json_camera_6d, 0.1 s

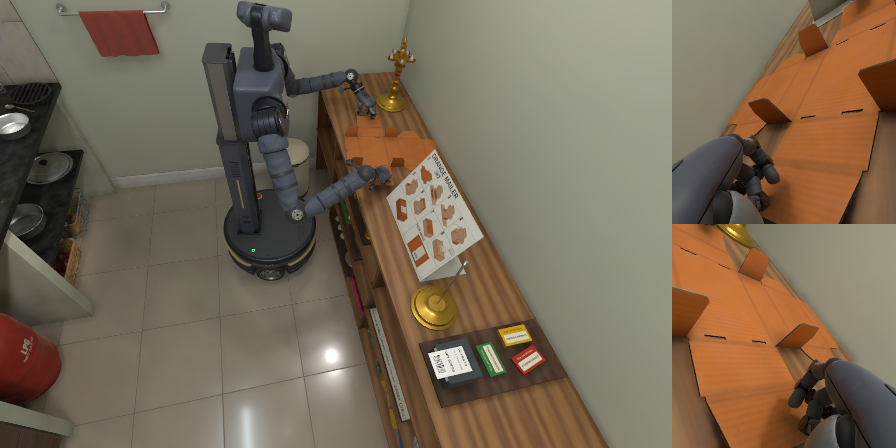R 188 -184 1608, 7 46 88, 66 -68 31, 29, tips 15 16 107, 16 76 107, 6 44 75, -10 40 66, -21 39 60. L 161 -554 1882, 9 70 71, -74 -43 51, 28, tips 15 -17 107, 16 -76 107, 6 -43 75, -10 -40 66, -21 -39 59. Base. Camera 1186, 7 -59 -80
{"right": {"position": [0.188, -0.184, 1.608], "rotation": [-0.746, -0.563, 0.356, 0.662, -0.684, 0.307], "gripper": 0.029, "thumb": [0.015, 0.016, 0.107], "index": [0.016, 0.076, 0.107], "middle": [0.006, 0.044, 0.075], "ring": [-0.010, 0.040, 0.066], "little": [-0.021, 0.039, 0.060]}, "left": {"position": [0.161, -0.554, 1.882], "rotation": [-0.668, 0.572, -0.477, -0.740, -0.435, 0.514], "gripper": 0.028, "thumb": [0.015, -0.017, 0.107], "index": [0.016, -0.076, 0.107], "middle": [0.006, -0.043, 0.075], "ring": [-0.010, -0.040, 0.066], "little": [-0.021, -0.039, 0.059]}, "base": [0.000, 0.000, 0.000]}

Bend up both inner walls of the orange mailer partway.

{"right": {"position": [0.187, -0.193, 1.606], "rotation": [-0.743, -0.567, 0.354, 0.665, -0.683, 0.302], "gripper": 0.027, "thumb": [0.020, 0.018, 0.106], "index": [0.016, 0.076, 0.107], "middle": [0.006, 0.044, 0.074], "ring": [-0.010, 0.040, 0.066], "little": [-0.021, 0.040, 0.060]}, "left": {"position": [0.161, -0.553, 1.873], "rotation": [-0.664, 0.571, -0.482, -0.742, -0.429, 0.515], "gripper": 0.027, "thumb": [0.020, -0.018, 0.105], "index": [0.016, -0.076, 0.107], "middle": [0.006, -0.044, 0.074], "ring": [-0.011, -0.040, 0.066], "little": [-0.021, -0.039, 0.060]}, "base": [0.000, 0.000, 0.000]}
